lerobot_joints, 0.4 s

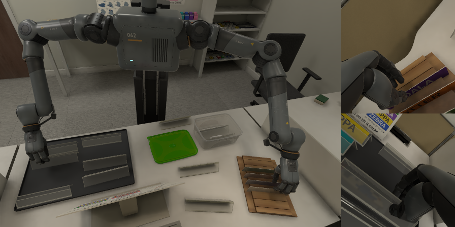R joints -18 85 -33 104 63 0 7, 402 -465 45, 8 4 -100, 95 30 9, 15, tips 17 31 123, 25 62 124, 6 62 124, -13 40 65. L joints 45 83 -84 75 115 -13 -18, 550 568 90, 1 1 -100, -100 7 -1, 16, tips 17 -30 124, 25 -63 125, 6 -63 124, -14 -63 121. Torso joints 730. Base. Camera 905 51 814, -73 7 -68, 3 100 7
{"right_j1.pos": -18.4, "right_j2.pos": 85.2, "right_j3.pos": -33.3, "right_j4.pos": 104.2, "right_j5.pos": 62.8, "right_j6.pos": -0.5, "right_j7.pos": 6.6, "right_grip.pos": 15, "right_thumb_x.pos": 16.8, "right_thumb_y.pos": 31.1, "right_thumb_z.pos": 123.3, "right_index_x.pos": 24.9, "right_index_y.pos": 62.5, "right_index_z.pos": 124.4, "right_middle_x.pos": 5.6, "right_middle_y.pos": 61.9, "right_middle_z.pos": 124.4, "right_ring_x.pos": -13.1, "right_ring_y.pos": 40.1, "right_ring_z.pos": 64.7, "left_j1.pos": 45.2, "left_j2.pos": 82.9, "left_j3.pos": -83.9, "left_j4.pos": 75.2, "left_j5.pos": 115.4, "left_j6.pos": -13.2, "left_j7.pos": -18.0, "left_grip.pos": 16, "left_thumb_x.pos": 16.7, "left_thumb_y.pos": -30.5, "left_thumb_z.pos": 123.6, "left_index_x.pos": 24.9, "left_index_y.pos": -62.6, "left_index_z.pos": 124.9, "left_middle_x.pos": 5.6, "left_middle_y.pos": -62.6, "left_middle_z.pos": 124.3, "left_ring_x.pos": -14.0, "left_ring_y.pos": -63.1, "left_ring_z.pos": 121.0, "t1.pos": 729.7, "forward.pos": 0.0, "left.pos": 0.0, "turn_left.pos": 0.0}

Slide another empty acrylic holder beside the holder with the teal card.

{"right_j1.pos": -30.8, "right_j2.pos": 70.7, "right_j3.pos": -16.6, "right_j4.pos": 110.8, "right_j5.pos": 47.9, "right_j6.pos": -12.9, "right_j7.pos": 8.6, "right_grip.pos": 0, "right_thumb_x.pos": 17.6, "right_thumb_y.pos": 36.7, "right_thumb_z.pos": 121.9, "right_index_x.pos": 24.9, "right_index_y.pos": 59.7, "right_index_z.pos": 123.8, "right_middle_x.pos": 5.6, "right_middle_y.pos": 59.7, "right_middle_z.pos": 123.8, "right_ring_x.pos": -13.2, "right_ring_y.pos": 41.1, "right_ring_z.pos": 61.7, "left_j1.pos": 39.0, "left_j2.pos": 76.8, "left_j3.pos": -76.1, "left_j4.pos": 68.6, "left_j5.pos": 118.6, "left_j6.pos": -14.7, "left_j7.pos": -27.3, "left_grip.pos": 16, "left_thumb_x.pos": 16.6, "left_thumb_y.pos": -30.6, "left_thumb_z.pos": 123.6, "left_index_x.pos": 25.0, "left_index_y.pos": -62.5, "left_index_z.pos": 124.9, "left_middle_x.pos": 5.6, "left_middle_y.pos": -62.5, "left_middle_z.pos": 124.3, "left_ring_x.pos": -14.5, "left_ring_y.pos": -63.2, "left_ring_z.pos": 121.3, "t1.pos": 729.7, "forward.pos": 0.0, "left.pos": 0.0, "turn_left.pos": 0.0}
